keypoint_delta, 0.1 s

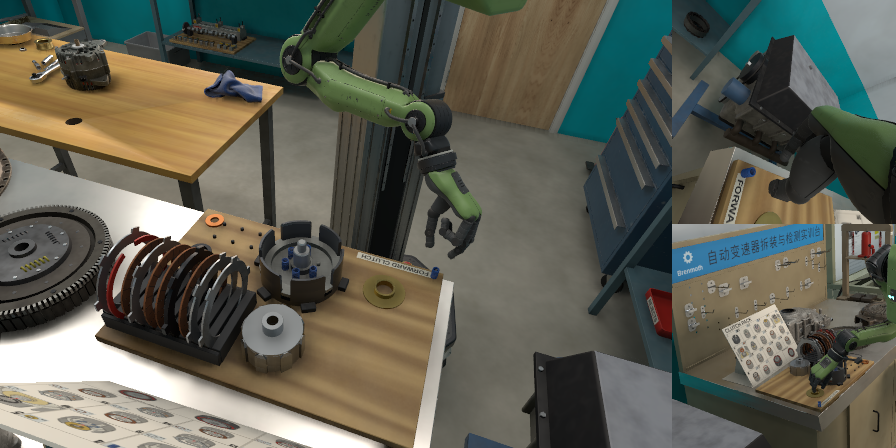R 226 517 539, -21 94 -28, 81 1 -59, 15, tips 15 26 125, 15 68 125, 6 43 74, -10 41 66. Base. Camera 617, 5 66 75, 100 -7 0

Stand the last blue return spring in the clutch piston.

R499507500499501504507501498t500500500i500499500m500500500r500500500 B500500500
